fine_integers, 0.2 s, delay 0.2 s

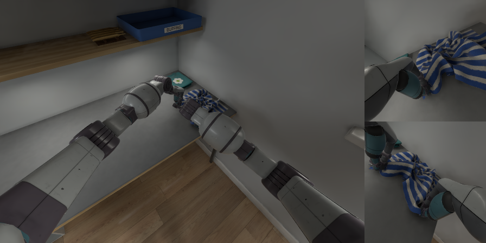R 734 -98 821, 1 0 -100, 75 -66 1, 0, tips 21 48 154, 30 59 154, 6 61 155. L 922 26 821, 0 -1 -100, -84 54 -1, 0, tips 18 -49 154, 29 -58 153, 3 -61 154. Base. Head 0 49. Camera 160 0 1493, 66 0 -75, 0 -100 0
73366,-9846,82125,28583,12947,134,0,2131,4843,15440,3030,5913,15378,627,6146,15485,92166,2560,82123,14964,-27572,152,0,1828,-4900,15419,2929,-5790,15330,308,-6118,15430,0,0,0,-7,8497

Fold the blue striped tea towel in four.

73388,-9826,82467,28552,12923,121,21,2706,9102,13396,2795,3558,14192,665,4746,14705,92239,2776,82535,14971,-27562,144,0,2616,-9127,13383,2829,-3519,14176,667,-4938,14786,2,-11,-2,-2,8479
